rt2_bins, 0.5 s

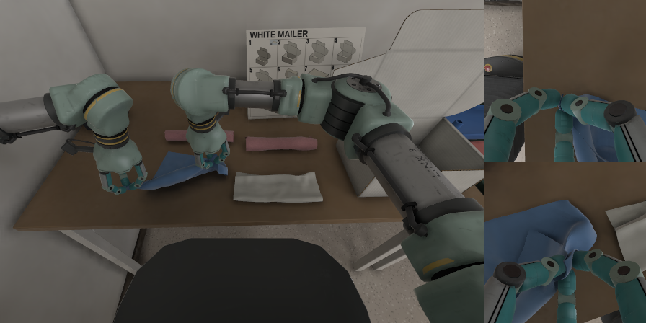R 487 87 83, 16 0 -99, -85 -51 -13, 6, tips 0 -5 145, 11 8 147, -11 8 147. L 402 295 84, -8 21 -98, 83 56 5, 5, tips 0 4 144, 11 -7 147, -11 -8 148. Base. Head 0 50. Camera 103 2 534, 64 0 -77, 0 -100 0

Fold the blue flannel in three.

0 114 121 107 128 135 130 255 128 128 128 128 128 128 128 128 128 112 122 106 128 138 130 255 128 128 128 128 128 128 128 128 128 128 128 128 128 128
